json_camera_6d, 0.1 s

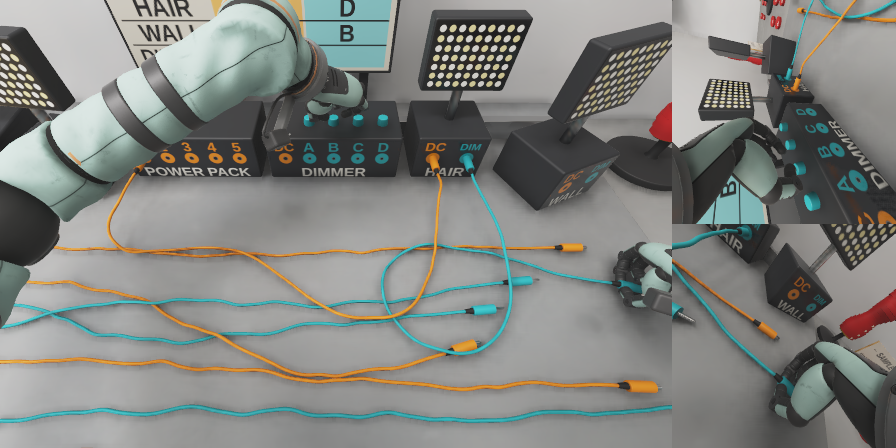R 390 89 444, 0 61 79, 28 -76 59, 0, tips 14 30 89, 16 48 91, 6 36 57. L -3 -163 489, -15 7 99, -97 20 -16, 8, tips 15 -24 90, 15 -54 92, 6 -36 62. Base. Head 0 34. Camera 1203, 0 -61 -79
{"right": {"position": [0.390, 0.089, 0.444], "rotation": [-0.959, -0.225, 0.173, 0.283, -0.759, 0.586], "gripper": 0.000, "thumb": [0.014, 0.030, 0.089], "index": [0.016, 0.048, 0.091], "middle": [0.006, 0.036, 0.057]}, "left": {"position": [-0.003, -0.163, 0.489], "rotation": [0.210, 0.977, -0.037, -0.967, 0.202, -0.157], "gripper": 0.008, "thumb": [0.015, -0.024, 0.090], "index": [0.015, -0.054, 0.092], "middle": [0.006, -0.036, 0.062]}, "base": [0.000, 0.000, 0.000], "head": [-0.002, 0.592]}

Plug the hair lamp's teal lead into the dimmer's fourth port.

{"right": {"position": [0.390, 0.088, 0.443], "rotation": [-0.959, -0.225, 0.173, 0.284, -0.759, 0.587], "gripper": 0.000, "thumb": [0.018, 0.049, 0.077], "index": [0.019, 0.031, 0.079], "middle": [0.006, 0.036, 0.055]}, "left": {"position": [-0.003, -0.163, 0.489], "rotation": [0.210, 0.977, -0.037, -0.967, 0.202, -0.157], "gripper": 0.008, "thumb": [0.015, -0.025, 0.091], "index": [0.015, -0.054, 0.092], "middle": [0.006, -0.036, 0.062]}, "base": [0.000, 0.000, 0.000], "head": [-0.005, 0.589]}
